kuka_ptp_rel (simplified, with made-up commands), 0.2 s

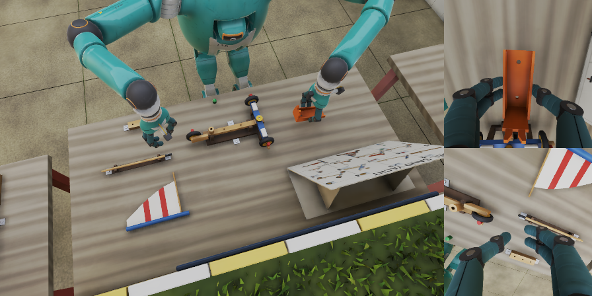R joints 109 84 -71 90 -79 95 -83, 539 -353 958, 0 0 -100, 43 -90 0, 21, tips 0 -20 146, 12 18 147, -12 18 147. L joints 122 64 -95 95 -76 77 49, 543 180 881, 0 0 -100, 100 -9 0, 40, tips 0 28 145, 12 -29 147, -12 -29 147. Torso joints 391. Base. Camera 940 -260 1715, -38 10 -92, 26 97 0

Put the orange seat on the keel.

R: PTP_REL {A1 0.03, A2 0.04, A3 0.07, A4 0.16, A5 0.00, A6 0.06, A7 0.14}
R: GRIP(21.5)
L: PTP_REL {A1 2.02, A2 -2.62, A3 2.21, A4 -0.44, A5 1.28, A6 2.69, A7 -18.13}
L: GRIP(25.5)
